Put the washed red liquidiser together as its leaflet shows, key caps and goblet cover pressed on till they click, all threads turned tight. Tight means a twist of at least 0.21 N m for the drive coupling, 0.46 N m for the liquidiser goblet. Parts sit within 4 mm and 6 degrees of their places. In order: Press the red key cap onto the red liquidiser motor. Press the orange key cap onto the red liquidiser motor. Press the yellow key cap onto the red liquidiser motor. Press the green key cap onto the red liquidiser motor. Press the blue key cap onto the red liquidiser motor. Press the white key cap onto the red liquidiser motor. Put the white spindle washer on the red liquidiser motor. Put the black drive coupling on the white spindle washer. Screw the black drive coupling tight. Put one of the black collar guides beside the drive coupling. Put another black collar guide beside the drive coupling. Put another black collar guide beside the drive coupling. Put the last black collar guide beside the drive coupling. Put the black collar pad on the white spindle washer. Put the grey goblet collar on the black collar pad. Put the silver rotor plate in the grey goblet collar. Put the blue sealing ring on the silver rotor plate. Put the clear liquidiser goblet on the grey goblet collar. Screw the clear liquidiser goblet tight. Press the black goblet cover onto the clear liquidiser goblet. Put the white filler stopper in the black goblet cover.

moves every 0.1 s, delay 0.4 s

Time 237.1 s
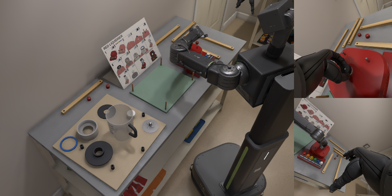C548 R633692588500600500431500573081t513490603i518589604m503590605r489590602l476588586e722666557 L563774611499600499528499404023t513477604i520441605m505442605r492466553l482467548e535717521

L500499498501564499500r500500498
L500499498501564499500t503479493i498514497r500500498l500500498
L501499498501554498500t503480494m499512496r500499498l500499498
L502499497501535498500t502482494i499513497m499511496
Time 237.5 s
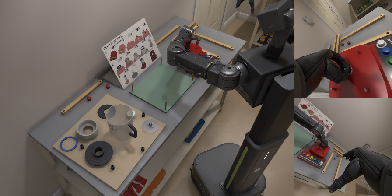C548 R633692588500600500431500573081t513490603i518589604m503590605r489590602l476588586e722666557 L563774611499600498463498407023t512477604i520441605m505441605r492466551l482467545e533719519

Lt502483495i499512497m500510497
L501499497500506500500t502484495i499511497m501508497r500499499l500499500
Lt503486496i499509498m501507498
Lt503487497
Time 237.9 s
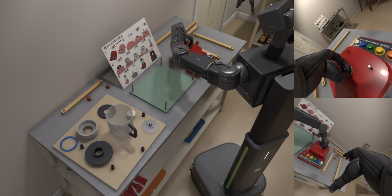C548 R634692588500600500431500573081t513490603i518589604m503590605r489590602l476588586e722666557 L563773611500600499417500445023t513477604i520441606m504442605r492466548l482466543e543723526

Li499508498r500499499
Lt502490497i499506498m500505498
Lt501496499i500502499m500502499
L500499496500499500500t500501500i500499500m500499500r500501500
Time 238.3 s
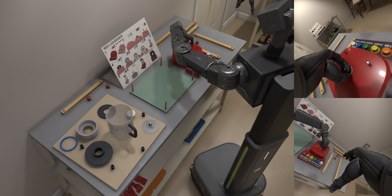C548 R633692588500600500431500573081t513490603i518589604m503590605r489590602l476588586e722666557 L563773611500600500414500449024t512478604i520441605m505442605r492465547l482465543e544723528

L500499496500497500500t500501500i500499500m500499500
L500500497500492501500t500502500i500498500m500498500
L500500497500476501500t500502500i500498500m500498500
L500500498500458501500t500505500i500496500m500496500r500500501l500501501e469491476
L500499498501444500500t501505500i500498500m500496500r500499504l500500502
L501499497501438499500m500498500r500501504l500502504
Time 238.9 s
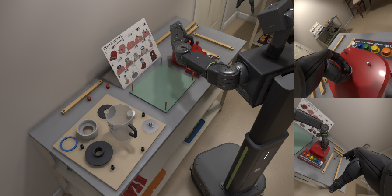C548 R633692588500600500431500573081t513490603i518589604m503590605r489590602l476588586e722666557 L563773611500600500415500448027t511480604i520439605m505440605r492465547l482465543e543723527

L502499497502436499500l500501502
L503499498502436499500r500502503l501502503
L502498499502435499500m500501500r500501503
L501497500502438500500r500500502l501501502
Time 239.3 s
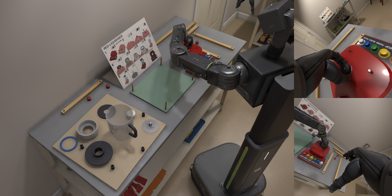C548 R633692588500600500431500573081t513490603i518589604m503590605r489590602l476588586e722666557 L563774611498600498446498416036t512484604i520436605m505436605r492465549l482465544e534719520

L500497500502454500500r500500502
Ll500500501
Ll500500501
Lr500499501
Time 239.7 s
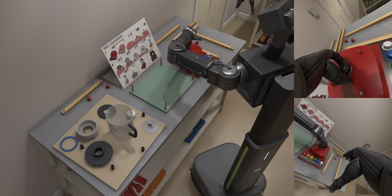C548 R633692588500600500431500573081t513490603i518589604m503590605r489590602l476588586e722666557 L563774610500600498504498400037t512485604i520436605m505436605r492467553l482467548e533715520

hold
Ll500499501
Lt500495500i500505500m500505500
hold
